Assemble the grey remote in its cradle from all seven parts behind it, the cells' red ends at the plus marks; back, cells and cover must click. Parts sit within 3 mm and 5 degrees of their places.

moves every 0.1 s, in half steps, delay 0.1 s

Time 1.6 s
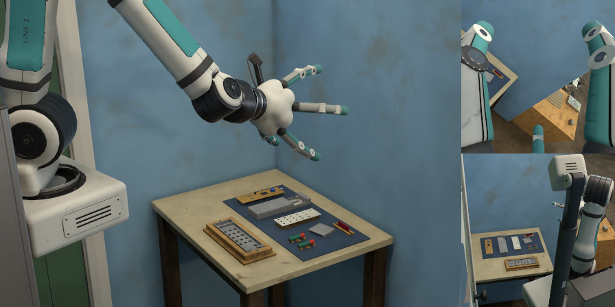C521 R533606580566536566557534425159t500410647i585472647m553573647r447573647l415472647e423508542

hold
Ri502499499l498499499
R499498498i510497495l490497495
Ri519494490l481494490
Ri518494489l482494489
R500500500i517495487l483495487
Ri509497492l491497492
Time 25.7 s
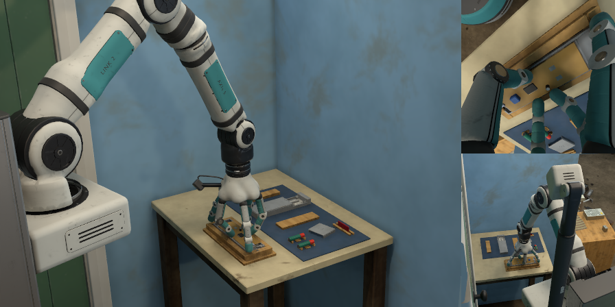C521 R499695630500600500587500549034t500475645i593469644m514520646r486520646l411471645e459547591

Rm498496498
Rt500502499i505499497m500499499r501499499l494498497
Rt500495500i513496491m503504500r497504500l487496493
Rt500490501i515496490m506508501r494508501l483495489
Ri512496491m506508501r494508501l487496491
Ri509497492l490497492
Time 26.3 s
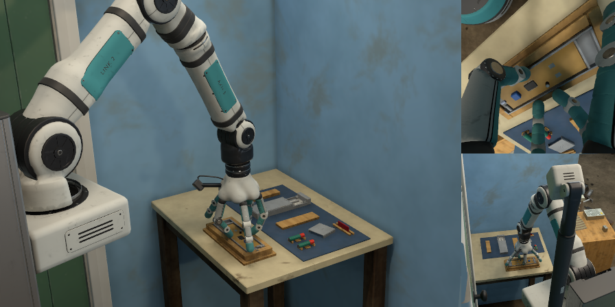C521 R499695630500600500587500549047t500468646i606466635m518525646r482525646l397466637e459547591

Ri505498495
Rl496499497
R501496497i504499497
R501476497502500499500i503499498l498499498
R503454497506500494500
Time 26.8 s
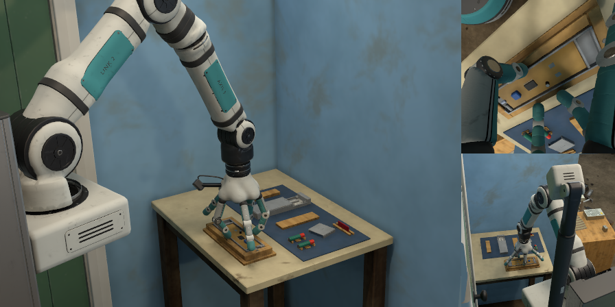C521 R499694630500600500587500549055t500465646i612464630m521529646r480529646l389464630e459546591

R516444497517500482500
R535448497528500470500
R566462501527500468500i501500499l499500500
R594478504520500472500
R613490508511502482500
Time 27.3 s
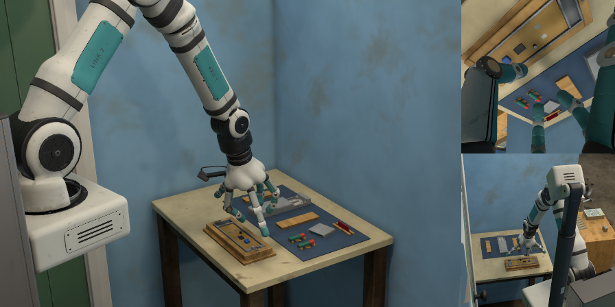C521 R510682631521596518584473546055t500465646i611464631m521529646r480529646l387463628e455537583

R621496508504502488500i502499498
R623498507501502491500
R623500507500500494500
R623504507498500494500
R614508506498502494500
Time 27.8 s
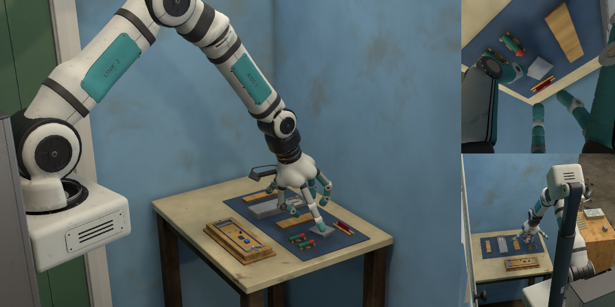C521 R540682634529593521582464544055t500465646i613463629m521529646r480529646l387463629e467547582

R571506503
R523500499501500497500
R499496498
hold
R501502502498500501500t500501500m499499500r501499500
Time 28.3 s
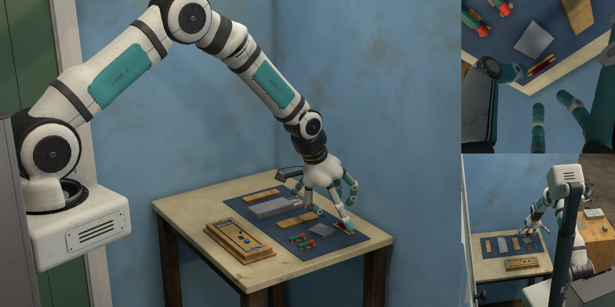C521 R556683635532593521581462544055t500465646i613463629m521529646r479529646l387463629e474555583

R514512510493500511500t500505500m497496500r503496500
R527524518487500523500t500508500m495493500r505493500
R530530519482500529500t500510500m494492500r506491500
R525530517482502527500t500511500m493491500r506491500
R519526513483502525500t500510500m493491500r506491500
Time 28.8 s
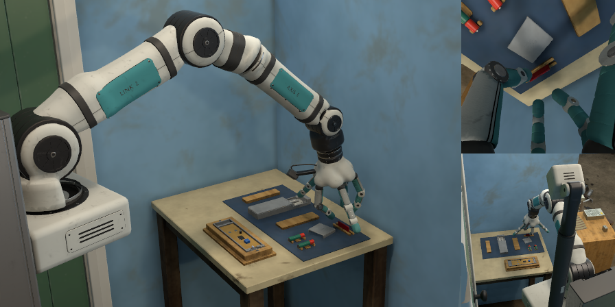C521 R561689639515598510586482547037t500475647i613463629m516522647r485521647l387463629e479567587

R513524508485500524500t500503499i499500501m498497499r502497499l501500501
R506522504489500518500t500501500i499500500m500499500r501499500l501500500
R502522499t500502500m499498500r502498500
R499518498t500503499m498498499r502498499
R499518498t500506497i500501500m496495497r503495497l499500500
